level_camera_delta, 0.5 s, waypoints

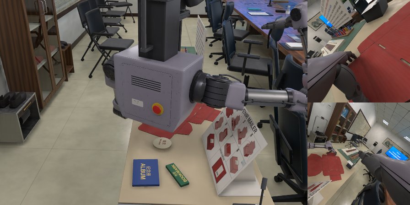R 509 335 1149, -5 98 21, -24 -22 95, 30, tips 55 104 74, 30 143 97, 5 153 102, -20 145 97, -45 123 84. L -6 886 1708, -4 100 3, -50 1 -87, 96, tips 15 33 111, 28 -124 111, 5 -127 111, -18 -123 111, -43 -115 93. Base. Camera 1664, 1 47 88, 100 -1 0

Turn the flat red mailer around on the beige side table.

R500499500500500500501t500501500i500500500r500500500l500500501 L465505490499488500500t501494503i500505504m500505503r501504503l501502502 B500500500
